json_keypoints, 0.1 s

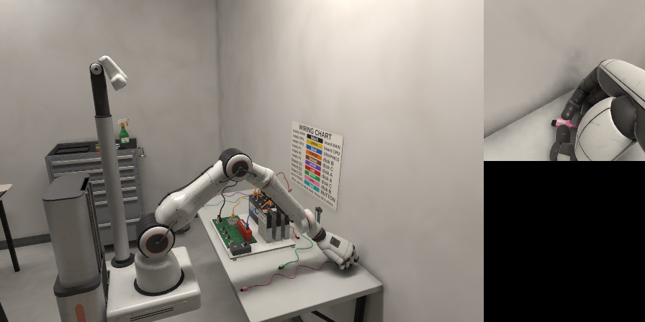R 841 -12 0, 39 27 -88, 57 -82 0, 0, tips 25 50 154, 26 79 156, 9 61 100, -14 57 88, -30 57 80. Base. Camera 33 -931 814, 33 90 -29, 94 -34 -1
{"arm": {"points": [794.3, -43.6, 106.0, 835.0, -3.4, 0.0, 846.4, -19.8, 0.1], "thumb": [24.6, 49.8, 153.7], "index": [25.9, 79.5, 156.1], "middle": [9.1, 60.9, 99.6], "ring": [-13.7, 57.3, 88.5], "little": [-29.8, 56.7, 79.6]}, "base": [0.0, 0.0, 0.000]}

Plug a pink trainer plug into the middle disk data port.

{"arm": {"points": [787.9, -41.8, 120.7, 829.6, -2.2, 14.9, 840.9, -18.7, 15.1], "thumb": [25.6, 54.9, 151.7], "index": [27.1, 73.4, 153.1], "middle": [9.1, 60.8, 95.8], "ring": [-13.7, 58.3, 84.5], "little": [-29.8, 57.7, 76.6]}, "base": [-0.1, -0.2, 0.000]}
